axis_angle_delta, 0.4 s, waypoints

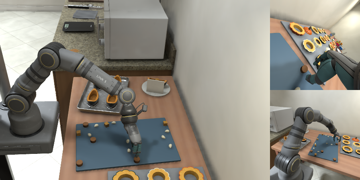R 522 -223 925, 0 0 -100, 20 -98 0, 22, tips 13 15 104, 13 63 105, 6 37 62. Base. Camera 412 -975 1746, 10 81 -58, 99 -9 5

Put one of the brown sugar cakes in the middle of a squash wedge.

position: 0.9 -0.5 -2.8; rotation: -0.71 -0.63 0.31 0.2; thumb: 0.0 0.1 0.0; index: 0.0 -0.1 0.0; middle: 0.0 0.0 0.0
base: 0.0 0.0 0.0
